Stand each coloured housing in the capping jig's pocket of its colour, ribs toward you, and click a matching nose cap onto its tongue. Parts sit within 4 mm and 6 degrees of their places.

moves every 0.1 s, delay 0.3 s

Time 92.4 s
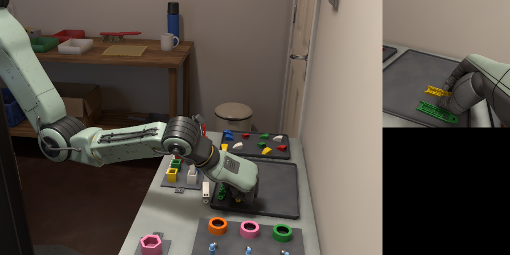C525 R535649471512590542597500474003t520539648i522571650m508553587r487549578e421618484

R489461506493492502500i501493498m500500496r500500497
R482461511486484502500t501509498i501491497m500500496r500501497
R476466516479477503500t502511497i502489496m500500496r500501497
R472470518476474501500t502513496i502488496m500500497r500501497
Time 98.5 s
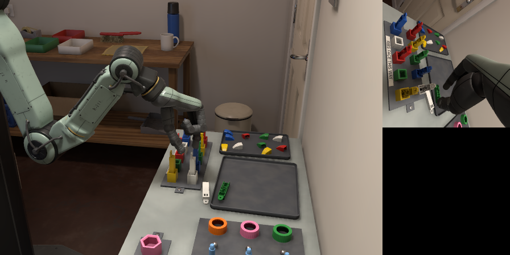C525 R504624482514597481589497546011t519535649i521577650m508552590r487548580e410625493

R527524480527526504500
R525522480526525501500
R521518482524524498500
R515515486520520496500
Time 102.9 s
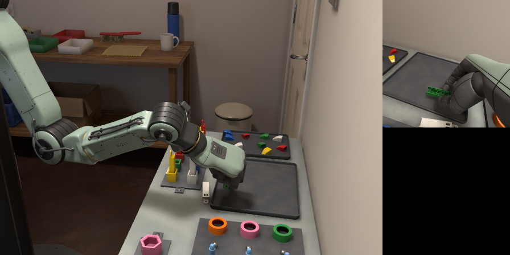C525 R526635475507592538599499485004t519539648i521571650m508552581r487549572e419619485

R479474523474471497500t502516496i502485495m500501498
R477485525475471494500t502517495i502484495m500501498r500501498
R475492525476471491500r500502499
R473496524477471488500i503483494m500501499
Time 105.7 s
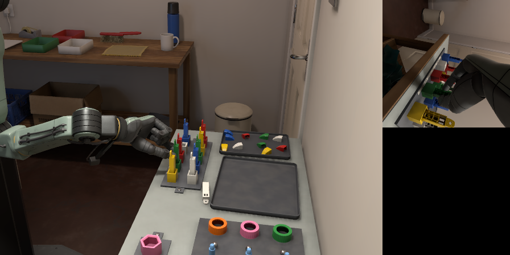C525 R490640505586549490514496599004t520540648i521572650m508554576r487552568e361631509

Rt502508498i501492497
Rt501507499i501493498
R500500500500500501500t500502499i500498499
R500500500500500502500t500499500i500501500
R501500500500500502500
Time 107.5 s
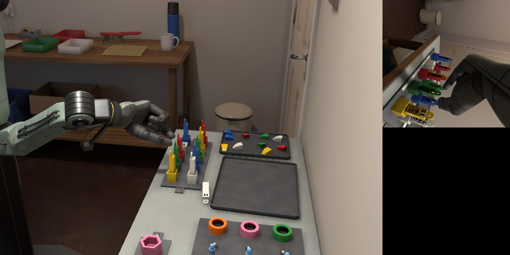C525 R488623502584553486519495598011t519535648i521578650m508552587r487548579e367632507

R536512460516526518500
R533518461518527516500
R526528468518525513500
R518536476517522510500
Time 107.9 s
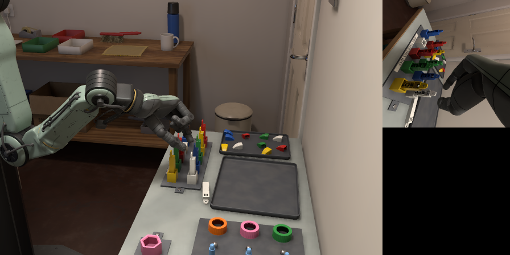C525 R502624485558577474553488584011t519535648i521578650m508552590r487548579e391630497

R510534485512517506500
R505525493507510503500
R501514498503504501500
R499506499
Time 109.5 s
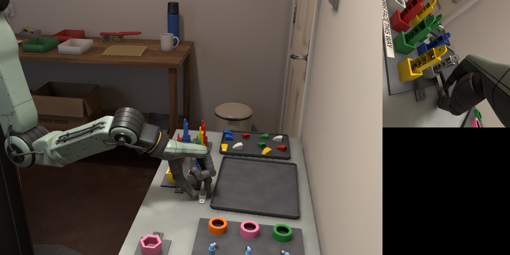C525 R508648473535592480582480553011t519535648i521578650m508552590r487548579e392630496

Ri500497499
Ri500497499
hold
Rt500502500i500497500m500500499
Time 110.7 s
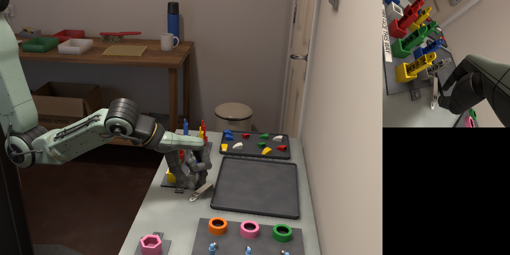C525 R507641472535592480582480554009t520536648i521576650m508552588r487548579e394630495

R500497500
R500490500501502501500
R501484500503506503500
R502484499508515506500
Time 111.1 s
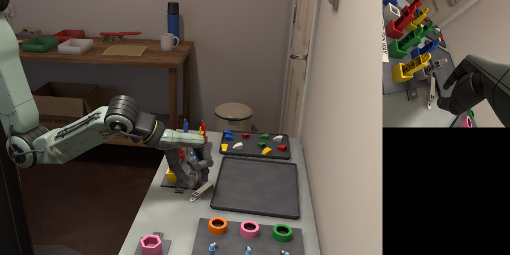C525 R507640472535592480582480554011t520535649i521578650m508553589r487548580e394629495

R502488498513523509500
R502496498517527510500
R502502497519529508500
R501506496520530506500
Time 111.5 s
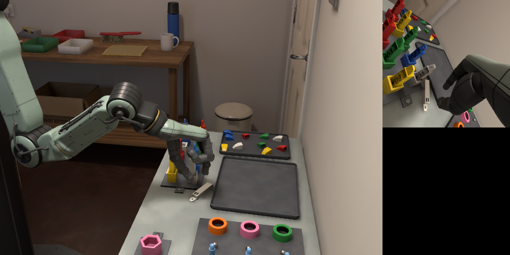C525 R507634472522596486593483532011t520535649i521578650m508553589r487548580e400628493

R500507496521530504500
R499508496522529501500
R498509496521527499500
R497510497518525497500
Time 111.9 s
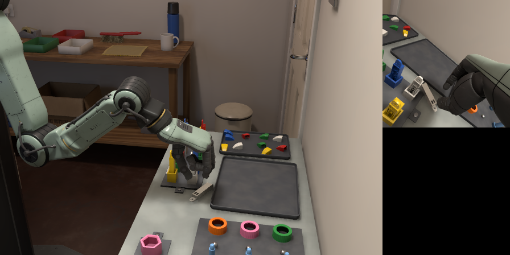C525 R507636471511599510598491483011t520535649i521578650m508553589r487548580e402627493

R497512498515521497500
R498512499511514497500
R499511500506508497500
R499506500
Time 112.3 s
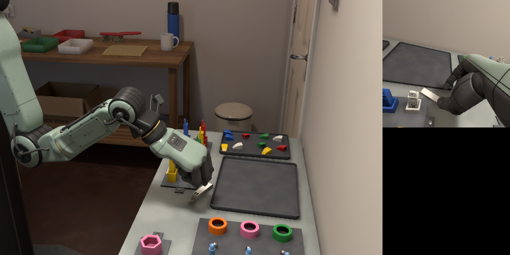C525 R506640471522592532584499446011t520535649i521578650m508553589r487548580e396629495

R500501500500501500500
hold
hold
R502503503
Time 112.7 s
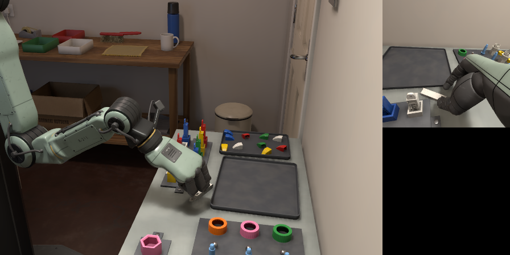C525 R506643471526590535580500440011t520535649i521578650m508553589r487548580e393630496

R503507505
R504510506
R503511505
R502511503
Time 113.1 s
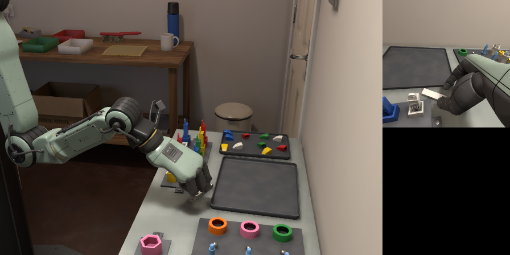C525 R507644472526590535580500440011t520535649i521578650m508553589r487548580e393630496

R501509501t500502500i500498500
R500505500t500505500i501495500
R499503500t500505500i501494500
Rt500505500i501494500
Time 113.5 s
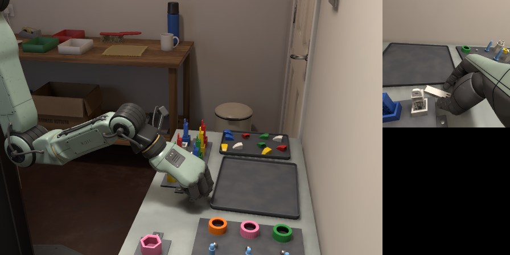C525 R508649473526590535580500440011t520535649i521577650m508553589r487548580e392630497

R500501500t499505500i500494500
Rt499504499i500496499
Rt500510496i501490496m500500497r500500497
R500500501t501517494i503484494m500500496r500500496
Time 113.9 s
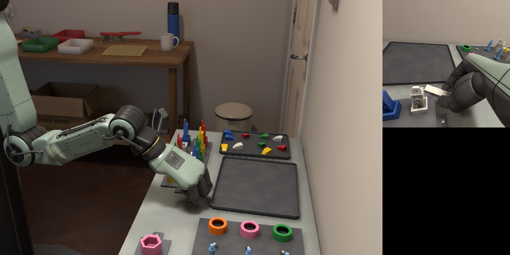C525 R508649473526590535580500440005t520539649i521572651m508553589r487548580e391630497

R500492501499499500500t501518494i503484494
R500481502498498501500t501512496i502489496m500500496r500500497
R500468505496494503500t500507498i501493498m500500496r500500497
R501458509493488505500t501508498m500500496r500500497
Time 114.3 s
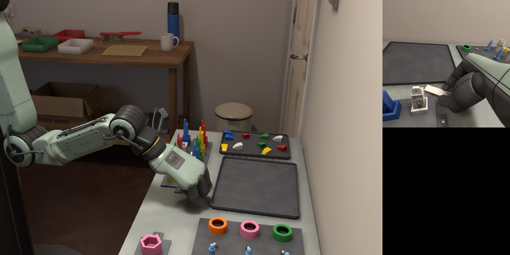C525 R508648473526590535580500440002t520540648i522571650m508553586r487548576e392630497

R501450512490484506500t501510498i501490497m500500496r500501497
R500445515487481507500t502511497i502488496m500500496r500501497
R499444521483476507500t502513496i502486495r500501497
R498447527480472506500t502515495i502485494m500500497r500501497
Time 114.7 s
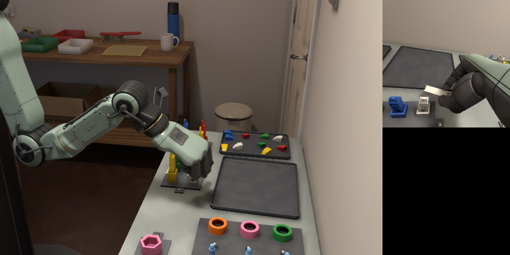C525 R507631477515595528589499454003t520540648i521571650m508553581r487549573e403627494

R496459532478471505500t502517495i503483494m500501497r500501497
R494473534477470503500i503484494r500501498
R493484536477469500500r500501499
R491492537478469497500
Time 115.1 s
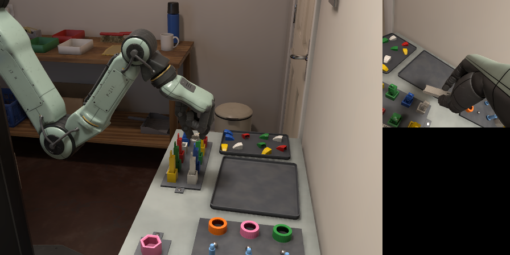C525 R506609487501600501600499492003t520540648i521570650m508553577r487550569e422620494

R490497536479469494500t502515495i502485495
R489498535479470491500t502516494i502484494
R488498534481470489500
R488499532482470487500
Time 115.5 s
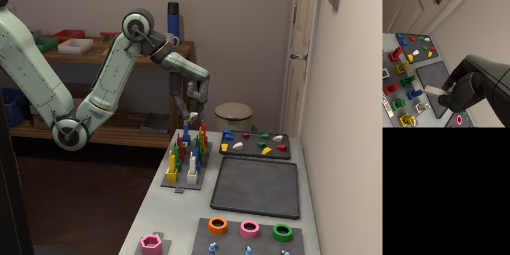C525 R502605502514594469592500539003t520541648i522571650m508554576r487551568e421621504

R488504531484470484500
R488510530486470483500
R489519524490474484500
R491527519493479486500
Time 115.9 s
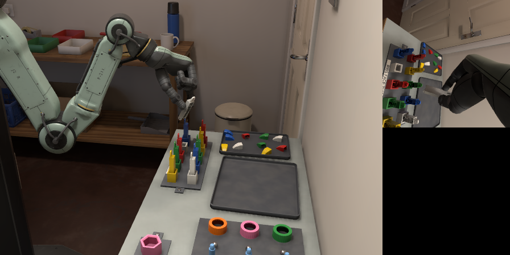C525 R498604516550576458565500576003t520540648i521571650m508554576r487551568e404627508

R493532517495481486500
R494539516496482487500
R494544513497484489500
R495537508499488492500
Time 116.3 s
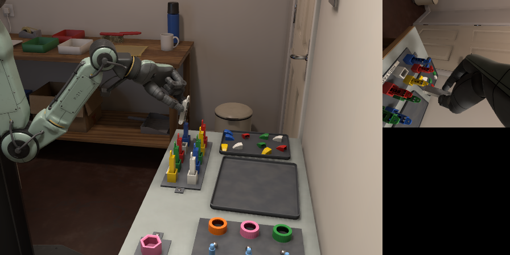C525 R495613527578556472534500594003t520540648i521571650m508554576r487551568e378632504

R498526504500493495500
R500514502500497497500t503514496i502486495
R500505500t502509498i501491497r500501499
Rt502506499i501494498
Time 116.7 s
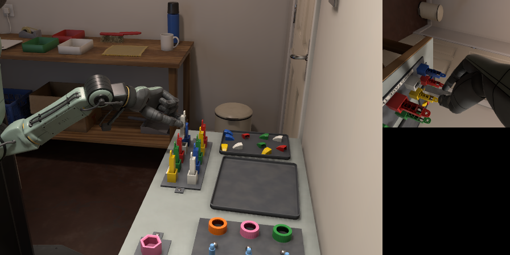C525 R494628532588544485516500599003t520540648i521571650m508554576r487551568e362631503

hold
R500501500t501508498
hold
R499502501
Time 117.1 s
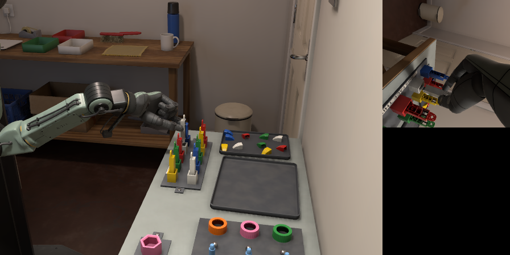C525 R494629532589543486516500599004t521539649i521571650m508554576r487552567e360631503

R499504501
R500505500
R500506500
R500508500
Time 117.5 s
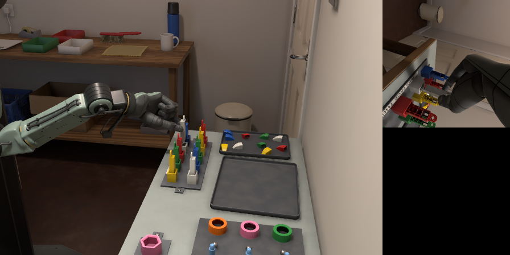C525 R494630532589543486516500599004t520540648i521571650m508554576r487552567e360631503

R500510499501500500500
R500511499502499500500
R500512499
R500512499
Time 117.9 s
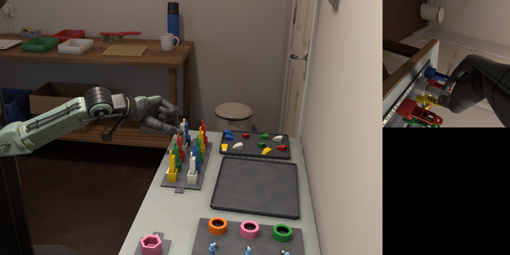C525 R494634532589544486516499599004t520540648i521571650m508554576r487552567e359631503

R500508500
hold
hold
R500501500t502509498i501491498r500500501
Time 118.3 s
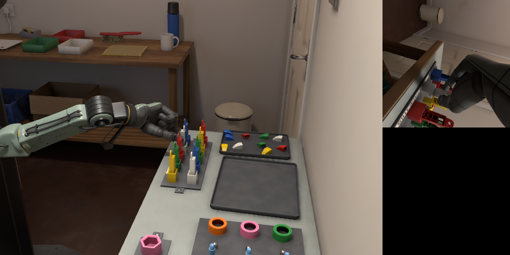C525 R494638531589544487515498599004t520540648i521571650m508554576r487552567e357630503

Rt502508498i501492498
R500500500501500501500t501503499i501497499r500499500
R500500500501500502500t500499500i500500499r500500499
Ri500501500
R501500500500500501500t500499500i500501500
Rt500499500i500501500
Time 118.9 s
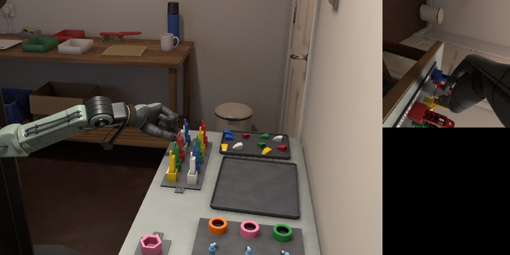C525 R493638532589545488515498599005t520539648i521572650m508554576r487552567e358631503

R500500500t500497500i499503500
R500499500t500497500
R500496500i499503500m500500502r500499503
R499490500500500499500i500502500m500496505r500497507
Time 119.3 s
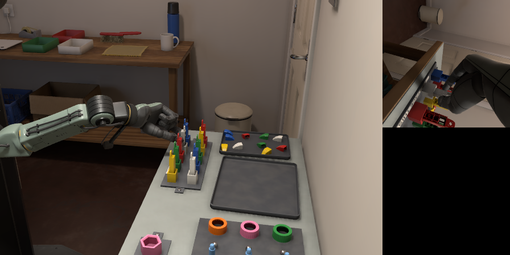C525 R494639532588546488515498599007t519538649i521573650m508554576r487552567e358631503

R497483500500500498500m500500506r500497508
R494480501i500501500m500498507r500498508
R492481501m500501508r500499506
R495488501
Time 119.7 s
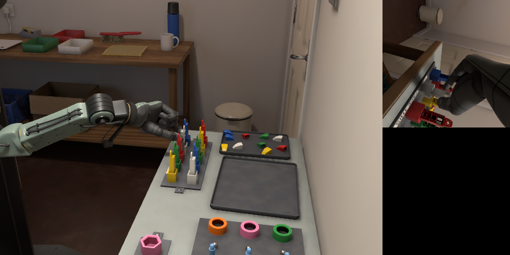C525 R493635532588545488515497599010t519535649i521577650m508552579r487550571e358631503

Rm500501504r500500502
R500499500m500500502
Rr500500501
hold
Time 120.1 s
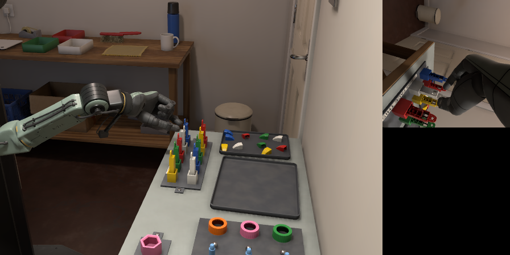C525 R491629532589544488515497599011t519535649i521578650m508552588r487548579e358631503

R500498500
R501493500e500493500
R501488500e500487500
R500484500e499482500
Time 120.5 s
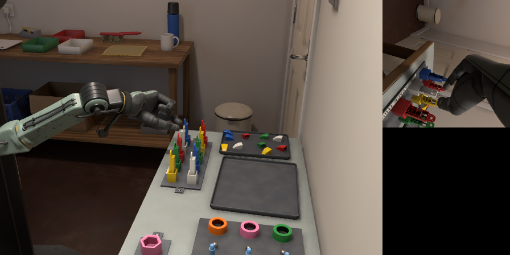C525 R491628532589544488515497599011t519535649i521578650m508552589r487548580e358631503

R499480500e500480500
R500476500e501480500
R500475500e502480500
R500478500e501480500
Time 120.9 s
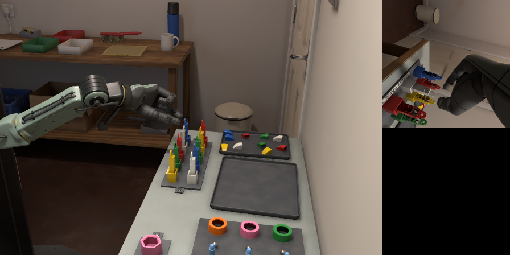C525 R491621532589544488515497599011t519535649i521578650m508552589r487548580e358623503

R500480500e500480500
R500480500e500480500
R500479500e500480500
R500481500e500480500
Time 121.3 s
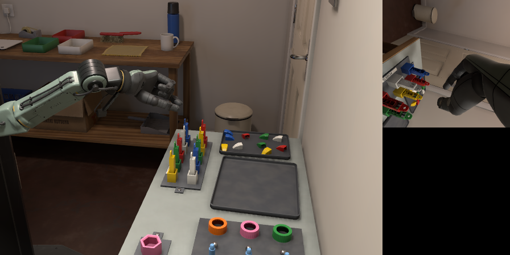C525 R491611532589544488515497599011t519535649i521578650m508552589r487548580e359614503

R500481500e500480500
R500481500e499480500
R500480500e500480500
R500479500e500480500
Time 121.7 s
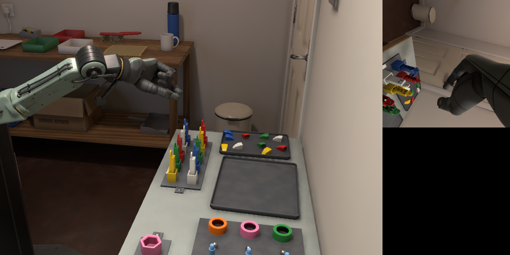C525 R491602532589544488515497599011t519535649i521578650m508552589r487548580e359605503

R500479500e500480500
R500480500e500480500
R500480500e500480500
R500481500e499480500
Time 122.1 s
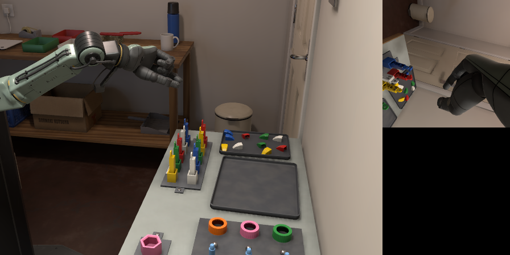C525 R491592532589544488515497599011t519535649i521578650m508552589r487548580e359596503

R500481500e499480500
R500480500e500480500
R500480500e500480500
R500480500e500480500
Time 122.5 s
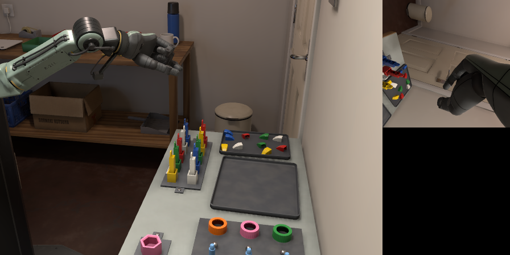C525 R491584532589544488515497599011t519535649i521578650m508552589r487548580e359587503

R500483500e498480500
R500488500e497481500
R500494500e498488500
hold
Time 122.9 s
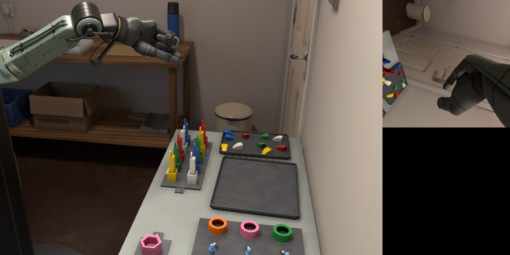C525 R491575532589544488515497599011t519535649i521578650m508552589r487548580e358578503

hold
hold
hold
hold
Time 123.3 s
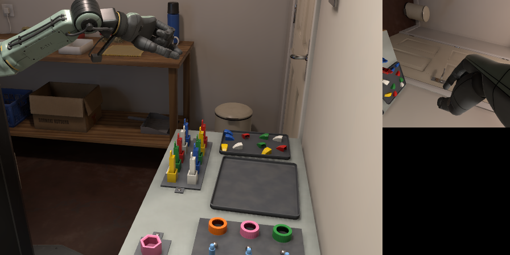C525 R491574532589544488515497599011t519535649i521578650m508552589r487548580e358575503

hold
B500500503
B501500508
B501500513
B501500517
B501500520
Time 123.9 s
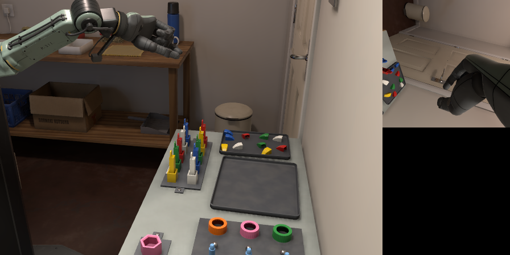C525 R491574533589544489514497599011t519535649i521578650m508552589r487548580e358575503

R499499501 B502500524
B503500529
B503500533
B503500536
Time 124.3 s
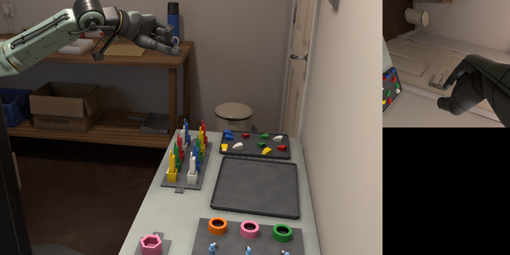C525 R490573541589544494508497600011t519535649i521578650m508552589r487548580e359575503

B503500540
B503500543
B503500547
R500500501 B504500550
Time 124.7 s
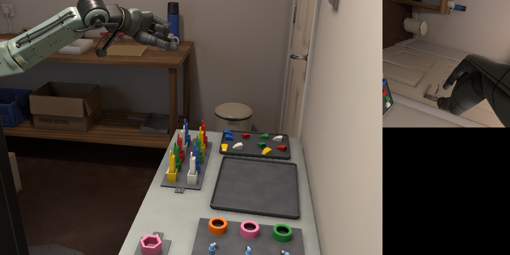C525 R487573555590544504497497600011t519535649i521578650m508552589r487548580e362575502

B505500553
B505500556
R500500500500499500500 B504500558
B504500560
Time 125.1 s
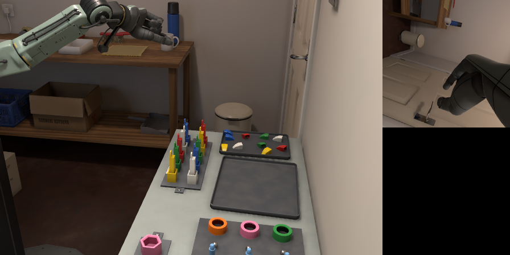C525 R481573575588544518481497598011t519535649i521578650m508552589r487548580e365575503

B505500562
B506500564
B506500566
B505500568
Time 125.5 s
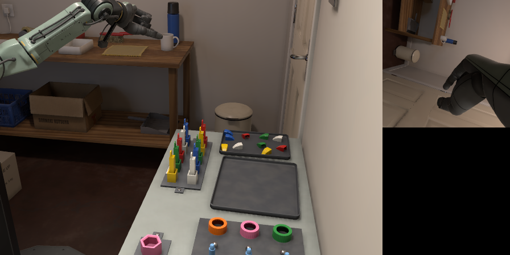C525 R469573596583544535463497593011t519535649i521578650m508552589r487548580e369575504

B505500569
B505500569
B506500569
B506500569
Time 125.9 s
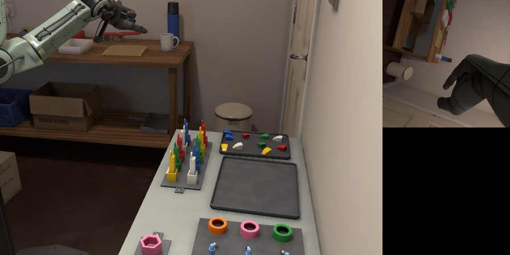C525 R452574617574544551444497583011t519535649i521578650m508552589r487548580e373575505

B506500570
B506500570
B505500569
B505500569
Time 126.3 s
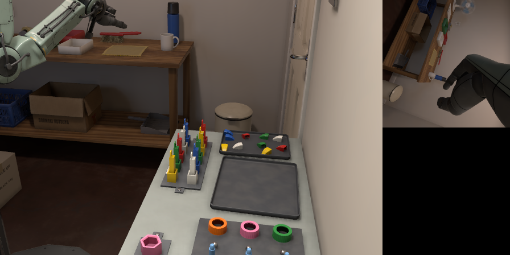C525 R429573634561544566428497569011t519535649i521578650m508552589r487548580e376575508

B506500567
B506500566
B505500564
B505500563
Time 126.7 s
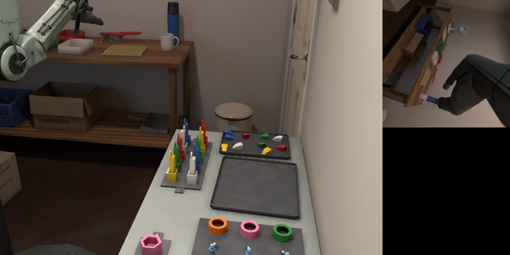C525 R404573645546544577415498552011t519535649i521578650m508552589r487548580e379575512

B505500560
B505500558
B504500555
B504500552
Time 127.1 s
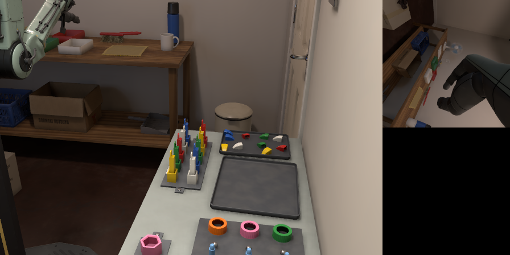C525 R380573651530544585406498534011t519535649i521578650m508552589r487548580e381575515

B504500549
B504500546
B504500543
R501500500 B504500539
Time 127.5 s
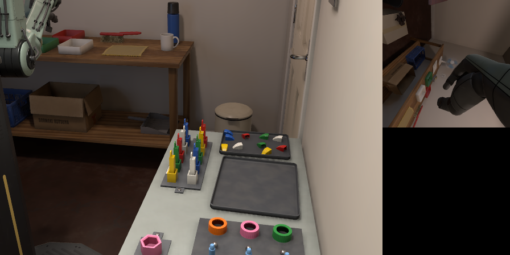C525 R359573652515544588402497518011t519535649i521578650m508552589r487548580e382575518

B503500536
B503500532
B502500527
B502500523
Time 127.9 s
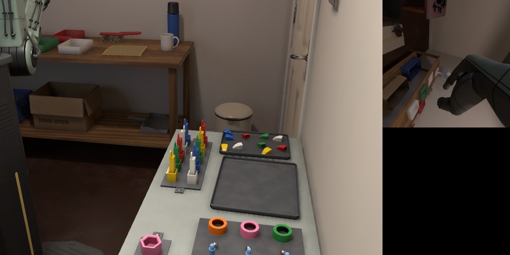C525 R343574651504544590400497506011t519535649i521578650m508552589r487548580e383575521

B502500519
B501500516
R501500501 B501500511
B501500506
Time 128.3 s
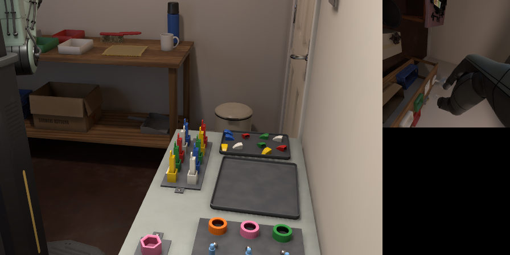C525 R333573649497544590400498498011t519535649i521578650m508552589r487548580e383575523

hold
B504500501
B511500500
R501500501500501500500 B518500501
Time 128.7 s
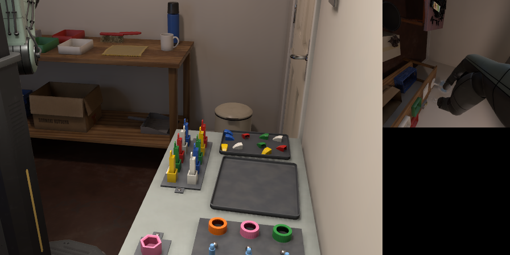C525 R330573649495544590400497496011t519535649i521578650m508552589r487548580e383575523

R501501503 B525500501
R500501502500500500500 B533500502
B539500503
B544500503
